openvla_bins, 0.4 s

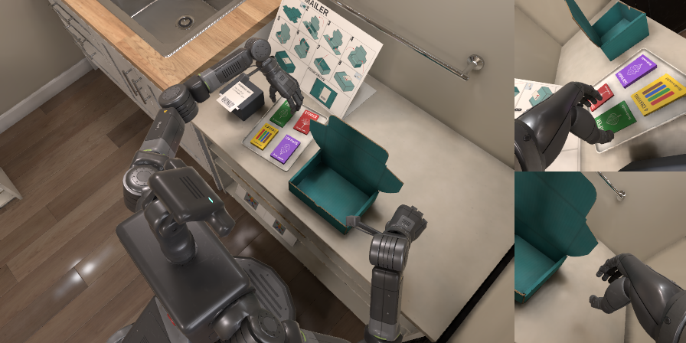R 368 142 1046, 19 31 93, 59 -79 15, 40, tips 15 19 124, 21 75 126, 3 74 125, -13 75 121, -28 77 109. L 91 -232 1381, 8 45 89, -80 -51 33, 68, tips 15 -6 125, 21 -89 126, 4 -89 125, -13 -89 122, -27 -91 109. Base. Camera 1979, -9 -45 -89

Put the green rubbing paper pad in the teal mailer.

128 128 128 128 128 128 108 128 128 128 128 128 128 128 128 128 128 128 128 128 128 128 130 140 153 128 128 128 178 128 129 128 128 128 128 128 128 128 128 128 128 128 128 128 128 128 128
